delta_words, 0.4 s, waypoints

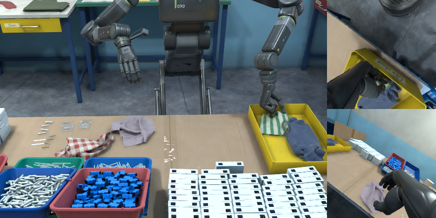R -115 645 1257, 23 93 -30, 15 -34 -93, 44, tips 14 18 124, 21 76 125, 4 76 125, -13 77 121, -28 79 109. L 468 760 1173, 72 60 -34, 64 -77 1, 0, tips 11 -40 124, 16 -53 125, 7 -45 63, -10 -43 56, -22 -41 51. Base. Camera 808, -1 53 85, 100 1 0

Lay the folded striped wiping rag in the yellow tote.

R right 0 open 1t500500500i500500500m500500500r500500500l500500500 L up 3 away 1 tipaway 0t504491498i501509497r500500500l501501500 B500500500
